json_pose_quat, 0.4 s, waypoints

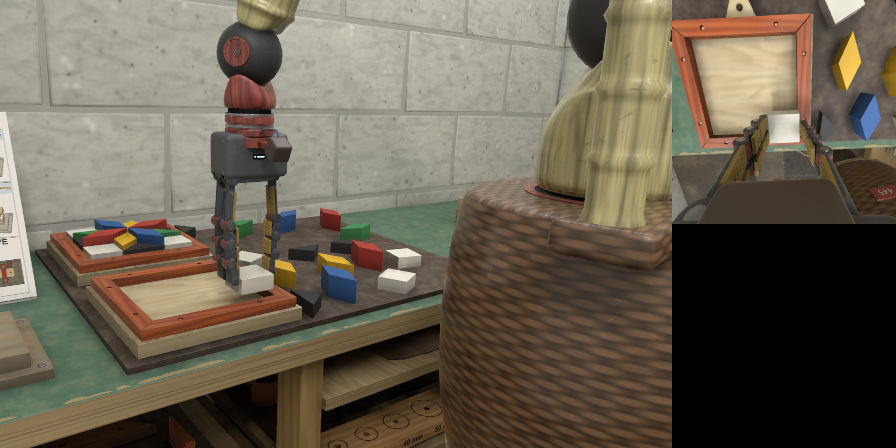R 447 194 945, -1 0 -100, -19 -98 0, 48. Base. Camera -138 673 1186, 65 -73 -23, -74 -67 5
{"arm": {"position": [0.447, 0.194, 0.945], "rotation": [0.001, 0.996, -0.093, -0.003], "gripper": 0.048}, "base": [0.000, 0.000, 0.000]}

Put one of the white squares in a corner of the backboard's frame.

{"arm": {"position": [0.448, 0.194, 0.944], "gripper": 0.039}}
